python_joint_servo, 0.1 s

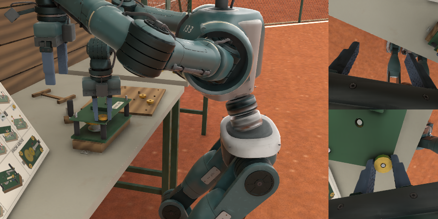R joints 102 2 -106 96 -78 75 165, 374 66 115, 0 -1 -100, -97 -25 1, 28. L joints 119 62 -93 100 -72 110 -139, 417 322 317, 0 0 -100, 0 -100 0, 80. Torso joints 344. Base. Camera 120 1163 559, 6 -93 -35, -100 -7 2
right.servo_j([1.789, 0.041, -1.842, 1.668, -1.368, 1.303, 2.887])
right.gripper.move(0.028)
left.servo_j([2.076, 1.079, -1.617, 1.749, -1.251, 1.918, -2.418])
left.gripper.move(0.080)
torso.move(0.344)
base.move(0.000, 0.000, 0.000)

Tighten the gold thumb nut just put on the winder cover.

right.servo_j([1.793, 0.042, -1.839, 1.674, -1.365, 1.305, 2.909])
right.gripper.move(0.019)
left.servo_j([2.076, 1.080, -1.617, 1.751, -1.250, 1.918, -2.417])
